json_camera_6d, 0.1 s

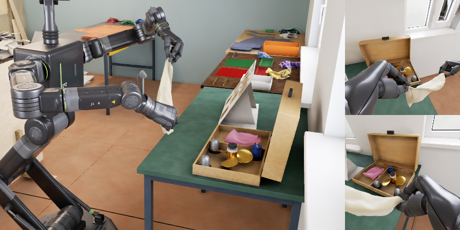R -13 30 1391, 10 50 86, 98 8 -16, 0, tips 15 37 125, 24 47 125, 8 48 126, -10 43 56, -22 42 51. L -9 -224 1577, -18 96 -21, -96 -12 25, 0, tips 15 -44 125, 26 -50 126, 8 -50 126, -10 -43 56, -22 -42 51. Base. Camera 1556, 2 -93 -36
{"right": {"position": [-0.013, 0.030, 1.391], "rotation": [0.147, -0.865, 0.480, 0.984, 0.081, -0.156], "gripper": 0.000, "thumb": [0.015, 0.037, 0.125], "index": [0.024, 0.047, 0.125], "middle": [0.008, 0.048, 0.126], "ring": [-0.010, 0.043, 0.056], "little": [-0.022, 0.042, 0.051]}, "left": {"position": [-0.009, -0.224, 1.577], "rotation": [-0.210, -0.250, -0.945, -0.962, -0.122, 0.246], "gripper": 0.000, "thumb": [0.015, -0.044, 0.125], "index": [0.026, -0.050, 0.126], "middle": [0.008, -0.050, 0.126], "ring": [-0.010, -0.043, 0.056], "little": [-0.022, -0.042, 0.051]}, "base": [0.000, 0.000, 0.000]}

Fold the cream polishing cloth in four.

{"right": {"position": [-0.012, 0.024, 1.388], "rotation": [0.135, -0.859, 0.494, 0.988, 0.077, -0.137], "gripper": 0.000, "thumb": [0.017, 0.055, 0.119], "index": [0.021, 0.041, 0.122], "middle": [0.006, 0.040, 0.122], "ring": [-0.011, 0.043, 0.056], "little": [-0.022, 0.042, 0.051]}, "left": {"position": [-0.010, -0.225, 1.579], "rotation": [-0.230, -0.261, -0.938, -0.953, -0.134, 0.271], "gripper": 0.000, "thumb": [0.017, -0.063, 0.117], "index": [0.021, -0.039, 0.121], "middle": [0.005, -0.040, 0.120], "ring": [-0.010, -0.043, 0.056], "little": [-0.021, -0.041, 0.051]}, "base": [0.000, 0.000, 0.000]}
